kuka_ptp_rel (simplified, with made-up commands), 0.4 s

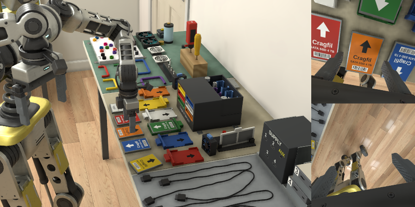R joints 11 116 16 118 -54 100 -131, 289 -350 413, 0 0 -100, -29 -96 0, 110. L joints 51 51 -82 120 -123 83 -79, 323 181 44, 0 0 -100, 53 -85 -1, 77. Torso joints 473. Base. Camera 744 -1128 931, -21 84 -50, 97 24 1

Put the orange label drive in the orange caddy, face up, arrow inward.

L: PTP_REL {A1 -0.35, A2 -0.21, A3 -0.25, A4 -0.25, A5 -0.49, A6 -0.31, A7 0.12}
